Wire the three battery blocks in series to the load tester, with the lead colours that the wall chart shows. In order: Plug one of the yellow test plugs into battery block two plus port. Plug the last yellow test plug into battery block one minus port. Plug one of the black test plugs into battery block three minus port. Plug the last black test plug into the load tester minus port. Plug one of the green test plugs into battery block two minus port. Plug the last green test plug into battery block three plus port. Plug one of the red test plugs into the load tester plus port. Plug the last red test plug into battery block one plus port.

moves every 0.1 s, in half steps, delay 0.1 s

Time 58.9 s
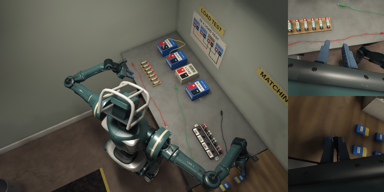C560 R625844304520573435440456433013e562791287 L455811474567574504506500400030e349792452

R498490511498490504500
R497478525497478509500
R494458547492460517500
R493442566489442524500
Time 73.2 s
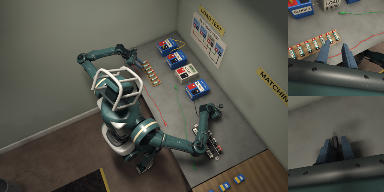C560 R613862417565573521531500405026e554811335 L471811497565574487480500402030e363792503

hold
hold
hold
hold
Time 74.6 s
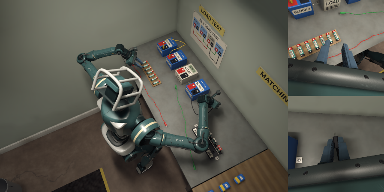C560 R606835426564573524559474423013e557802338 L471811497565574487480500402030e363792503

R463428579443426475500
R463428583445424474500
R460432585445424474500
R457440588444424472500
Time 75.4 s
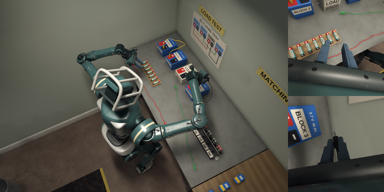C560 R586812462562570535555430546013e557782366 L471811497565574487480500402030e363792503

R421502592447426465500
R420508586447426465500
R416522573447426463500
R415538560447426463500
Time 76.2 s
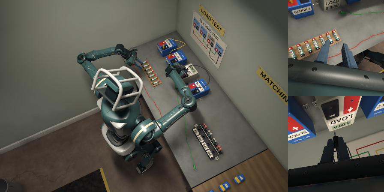C560 R553825489558568545449488585013e545776394 L471811497565574487480500402030e363792503

R483544504485480488500
R494528502494490494500
R500512500
hold
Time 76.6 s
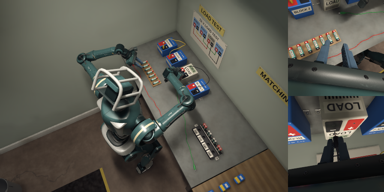C560 R549833490557568546437500578013e544779397 L471811497565574487480500402030e363792503

hold
hold
R499506498
R499514498
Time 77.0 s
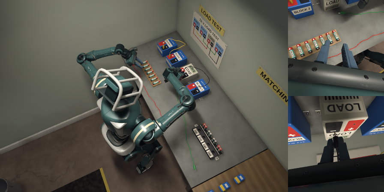C560 R549833490557568546437500578013e544779396 L471811497565574487480500402030e363792503

R499518498499500498500
R500516500
R500512500
R500510500
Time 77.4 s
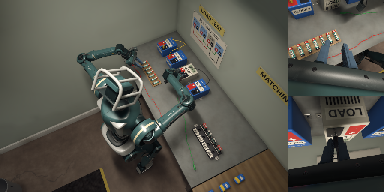C560 R549837490558568546437501578013e544781397 L471811497565574487480500402030e363792503

R500506500
hold
hold
R500510500
R500518500
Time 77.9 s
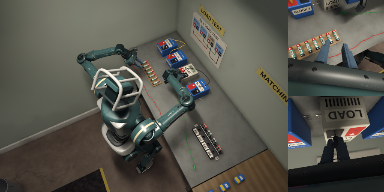C560 R549838490558567546437501578013e544781397 L471811497565574487480500402030e363792503

R499524498498500501500
R499528498
R499532498
R499534498
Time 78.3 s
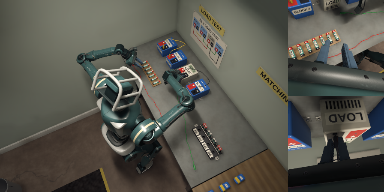C560 R549840490558567547437500578013e543783398 L471811497566574487480500402030e363792503

hold
hold
R499524498
R501514497
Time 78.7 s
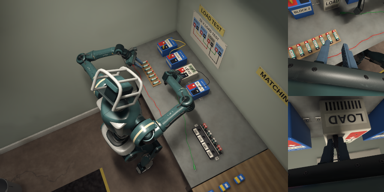C560 R549841490559565547437500578013e543783398 L471811497566574487480500402030e363792503

R501506497
R501500497
R502498499
hold
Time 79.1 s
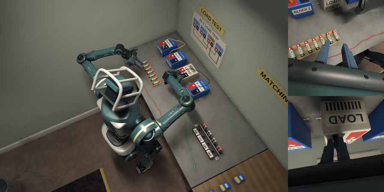C560 R549841490558567546437500578013e543783397 L471811497565574487480500402030e363792503

hold
R502498499500502500517
hold
R499498498500500500500
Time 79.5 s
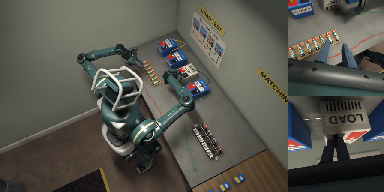C560 R549840490557568546437500578017e543783397 L471811497565574487480500402030e363792503

hold
R498498501 L498500501500498500500
R493492497 L489500512500490500500
R487480492 L476500525500480500500
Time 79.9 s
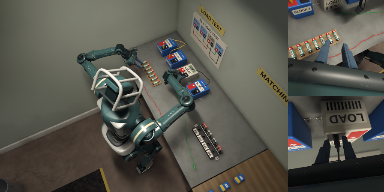C560 R549840490557568546437500578030e543782397 L471811497566574487481500402030e363792503

R479466483501502502500 L454500547500462500500
R473458477506506506500 L435500566500444500500
R470464476517516515500 L421502580500432500500
R475482480529526526503 L412502588500426500500e476560456
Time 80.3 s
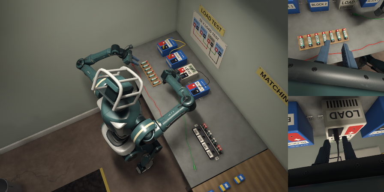C560 R545834487557568546439498579030e544779395 L462811506567574505507500400030e358803498

R484504486542538539500 L410502592498424501500e478542462
R491520489550546551500 L410502592499422503500
R494528494551552557500 L410502592501422502500
R494530494551554560500 L408502590501422502500
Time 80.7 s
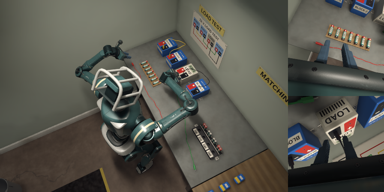C560 R541833483551569551466461586033e549784390 L444811525555574538558499419030e354814490

R492530495549554561500 L412502585501428502500
R496530493545554562503 L423500576501436502500
R496530493541554564500 L443500556501452502500e499482506
R494530494538556566500 L463500536501468502500e499482506
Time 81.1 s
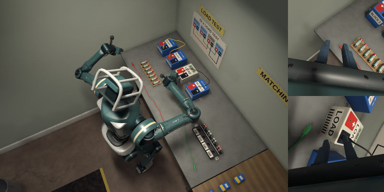C560 R540839482541570558524430568035e552798383 L426812543528574561591499458030e353815488

R493530493536556567500 L482500516500484500500
R493530493533556569500 L494500506
R493528493530556569500e491556472
R494528494526556569503
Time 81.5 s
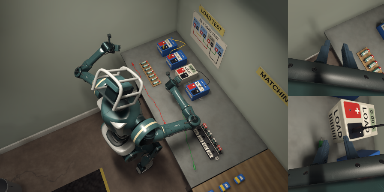C560 R539845481529572563578444528036e551813377 L421812548519574564596499472030e353813489

R494528494522554567500
R496526493518548560500
R495518496511534543500
R496510498507522526500
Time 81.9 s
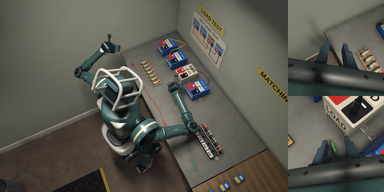C560 R538851479519573566598487487039e548824372 L421812548519574564596500472030e352813489

R497504499503512512500
R500502500500504504500
hold
hold
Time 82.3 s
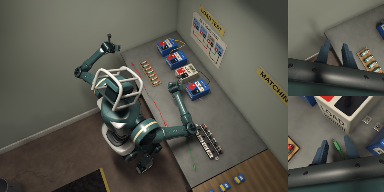C560 R537852479516573566597500476039e547827371 L421812548519574564596500472030e352813489

R497512499
R497524499500500500497
R496538498
R499542498500500500496
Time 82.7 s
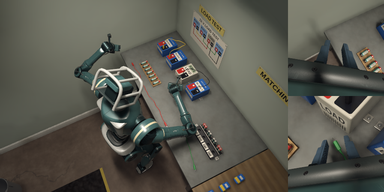C560 R537855479516573566597500476037e546828371 L421812548519574564596500472030e352813489

R499534498
R500520500
R500510500
hold
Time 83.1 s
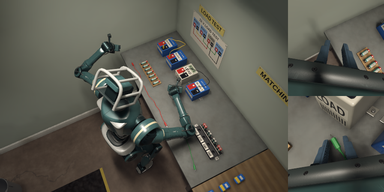C560 R537862479516573566597500476033e545831370 L421812548519574564596500472030e352813489

hold
R500500500500500500467
hold
hold
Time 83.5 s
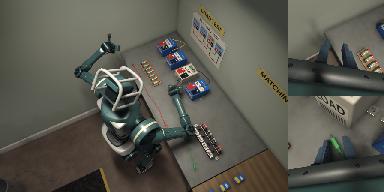C560 R537862479516573566597500476027e545831370 L421812548519574564596500472030e352813489

hold
hold
hold
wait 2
R493486497499490491500
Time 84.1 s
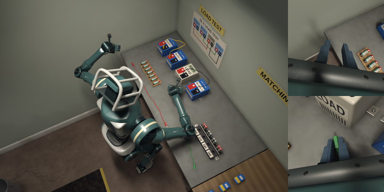C560 R537862479516573566597500476013e545831370 L421812548519574564596500472030e352813489

R486468493497480481500
R475440490493464467500
R467422493488450453500
R469416508486440442500
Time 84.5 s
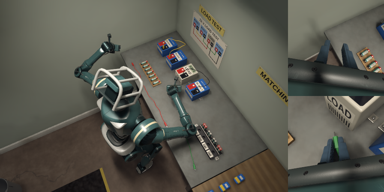C560 R534855477517573567599486491013e547826370 L421812548519574564596500472030e352813489

R474422526485434436500
R481434548484432434500
R488442565483432433500
R490448576483432433500
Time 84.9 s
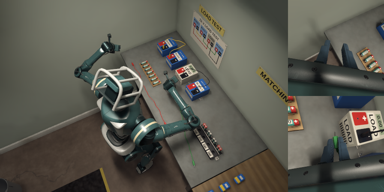C560 R528839482519572567576446537013e551810379 L421811548519574564596500472030e352813489

R488448577481434434500
R488450577481434434500
R491452578481432434500
R500464577481432434500
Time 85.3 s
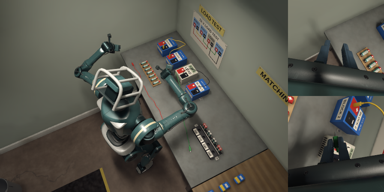C560 R525828499522571567516430569013e546794394 L421812548519574564596500472030e353813489

R510478577480434432500
R520494575480434432500
R528506572480434432500
R529518567479438435500
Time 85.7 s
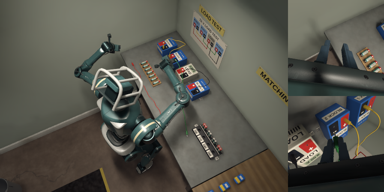C560 R527823515524570567450450570013e536784406 L421812548519574564596500472030e353813489

R525524557481444441500
R516534540484454453500
R509540525489466464500
R503538512493480478500
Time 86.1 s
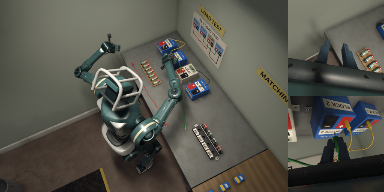C560 R532828527526568568412488545013e526786415 L421812548519574564596500472030e352813489

R499526503497490488500
R499514498
hold
hold
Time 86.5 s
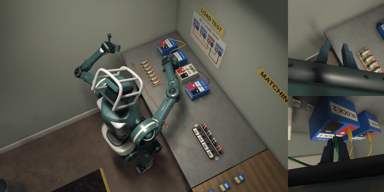C560 R532834529527568569407500536013e524789417 L421812548519574564596500472030e352813489

hold
R500506500
R500512500
R498516501
R498514501
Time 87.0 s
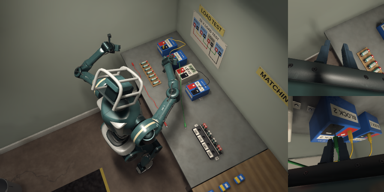C560 R532835529527568569407500537013e524790417 L421812548519574564596500472030e352813489

R499514498
R499512498
hold
hold
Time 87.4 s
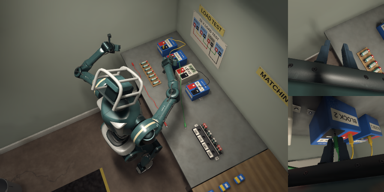C560 R532838529527567569407500537013e524791417 L421811548519574564596500472030e352813489

hold
R500510500
R500518500
R500526500
R499528498
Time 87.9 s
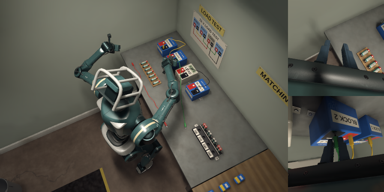C560 R532839529527567569407500537013e523792417 L421811548519574564596500472030e352813489

R501534497
R501538497
R501532497494500502500
R501530497
